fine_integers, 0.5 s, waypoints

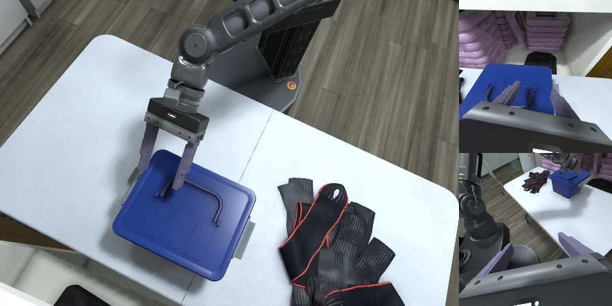R 395 28 316, -21 67 -71, 96 27 -2, 110. L 582 599 196, 53 56 -64, 61 -77 -16, 75. Camera 579 798 797, -23 -29 -93, -92 39 10
39549,2797,31633,-14803,-19401,-5856,11000,58217,59925,19570,-24096,-7394,-10271,7485

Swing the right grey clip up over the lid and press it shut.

39547,2817,31643,-14796,-19404,-5873,11000,58098,55857,20263,-22997,-3628,-8252,10984
